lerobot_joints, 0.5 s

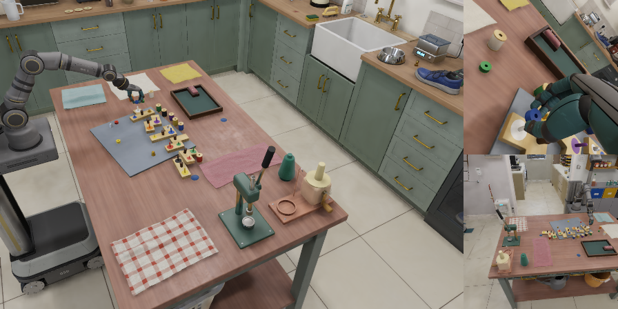R joints -4 26 -10 89 12 30 -11, 603 -27 79, -1 0 -100, 100 -4 -1, 14, tips 13 27 104, 20 54 105, 6 53 105. Torso joints 522. Base. Camera 243 -1625 1084, 39 65 -65, 88 -48 4
{"j1.pos": -3.6, "j2.pos": 25.7, "j3.pos": -10.5, "j4.pos": 88.8, "j5.pos": 11.7, "j6.pos": 29.6, "j7.pos": -10.8, "grip.pos": 17, "thumb_x.pos": 12.8, "thumb_y.pos": 27.0, "thumb_z.pos": 104.4, "index_x.pos": 20.2, "index_y.pos": 54.4, "index_z.pos": 104.8, "middle_x.pos": 5.5, "middle_y.pos": 52.9, "middle_z.pos": 105.4, "t1.pos": 521.8, "forward.pos": 0.0, "left.pos": 0.0, "turn_left.pos": 0.0}

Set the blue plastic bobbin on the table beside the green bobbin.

{"j1.pos": -10.3, "j2.pos": 43.6, "j3.pos": -12.2, "j4.pos": 69.1, "j5.pos": 9.2, "j6.pos": 31.2, "j7.pos": -0.2, "grip.pos": 0, "thumb_x.pos": 11.9, "thumb_y.pos": 33.0, "thumb_z.pos": 102.3, "index_x.pos": 20.0, "index_y.pos": 53.2, "index_z.pos": 104.5, "middle_x.pos": 5.5, "middle_y.pos": 48.3, "middle_z.pos": 103.4, "t1.pos": 521.8, "forward.pos": -0.1, "left.pos": 0.0, "turn_left.pos": 0.0}
